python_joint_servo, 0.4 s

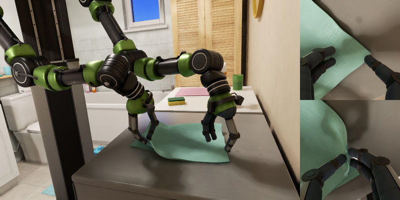R joints -39 33 62 35 -72 118, 527 218 908, 0 2 -100, 10 -99 -2, 2, tips 0 -15 146, 12 5 147, -12 5 148. L joints 19 30 67 12 -64 158, 667 399 900, -9 0 -100, 100 -2 -9, 52, tips 0 35 146, 12 -34 146, -12 -33 147. Torso joints 695. Camera 1120 -10 1191, -89 39 -25, 42 90 -9
right.servo_j([-0.677, 0.570, 1.082, 0.616, -1.265, 2.068])
right.gripper.move(0.002)
right.move_thumb(0.000, -0.015, 0.146)
right.move_index(0.012, 0.005, 0.147)
right.move_middle(-0.012, 0.005, 0.148)
left.servo_j([0.323, 0.515, 1.169, 0.218, -1.110, 2.765])
left.gripper.move(0.052)
left.move_thumb(0.000, 0.035, 0.146)
left.move_index(0.012, -0.034, 0.146)
left.move_middle(-0.012, -0.033, 0.147)
torso.move(0.695)

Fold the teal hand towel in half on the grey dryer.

right.gripper.move(0.000)
right.move_thumb(0.000, -0.005, 0.142)
right.move_index(0.012, -0.002, 0.144)
right.move_middle(-0.012, -0.004, 0.144)
left.servo_j([0.322, 0.511, 1.122, 0.217, -1.049, 2.770])
left.move_thumb(0.000, 0.036, 0.145)
left.move_index(0.012, -0.034, 0.147)
left.move_middle(-0.012, -0.034, 0.147)
